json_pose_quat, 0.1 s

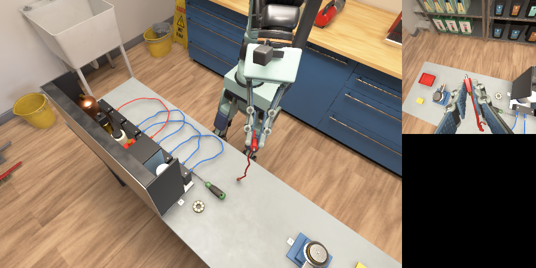R 547 305 560, 50 29 -82, 49 -87 -1, 13. Base. Camera 831 409 976, -42 -39 -82, -66 75 -2
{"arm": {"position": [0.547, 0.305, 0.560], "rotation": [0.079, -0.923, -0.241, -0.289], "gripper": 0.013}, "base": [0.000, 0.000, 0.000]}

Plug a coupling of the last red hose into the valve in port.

{"arm": {"position": [0.551, 0.249, 0.561], "rotation": [0.039, -0.952, -0.140, -0.269], "gripper": 0.000}}
